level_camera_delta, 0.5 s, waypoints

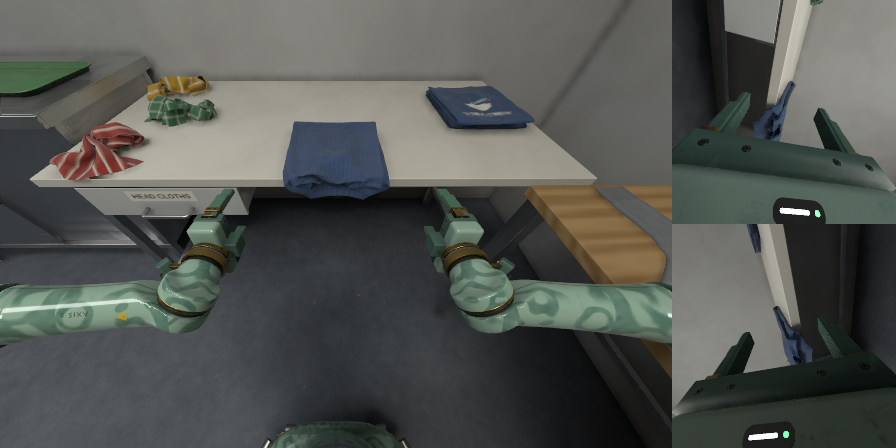R 218 360 332, 0 18 98, 0 98 -18, 90. L -221 360 332, 0 17 98, 0 -98 17, 90. Base. Head 0 50. Camera 1193, 0 77 64, 100 0 0

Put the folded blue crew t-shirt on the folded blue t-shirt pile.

R372530564509500499500 L620531564509499500500 B500500500
